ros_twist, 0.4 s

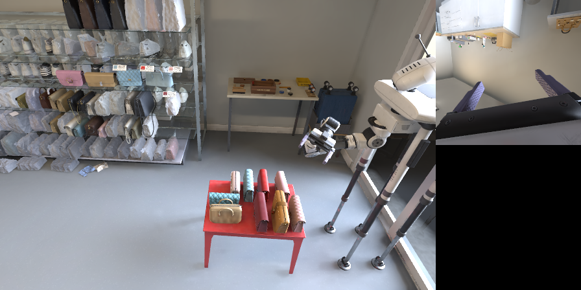R 745 369 1315, 58 80 -16, -80 51 -32, 110. Base. Camera 1145 1210 1969, 1 -81 -59, -100 -2 1

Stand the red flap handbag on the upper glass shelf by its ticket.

twist: {linear: {x: -0.011, y: -0.076, z: -0.171}, angular: {x: -0.21, y: 0.67, z: 0.10}}
gripper: {position: 0.110}
cmd_vel: {linear: {x: 0.000, y: 0.000}, angular: {z: 0.000}}
